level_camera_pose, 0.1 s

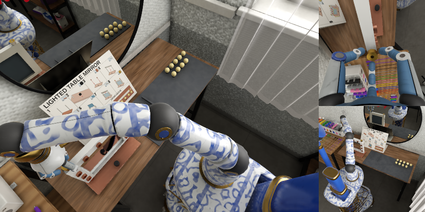R -317 618 129, 0 100 -1, 22 -1 -97, 39, tips 0 -27 147, 24 14 147, -24 14 146. Base. Camera 905, 0 86 51, 100 0 0
R421654282500600499522499403039t500500500i500500500m500500500 B500500500

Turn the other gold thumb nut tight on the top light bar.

R421655282500600499569499428039t500501500i498500500
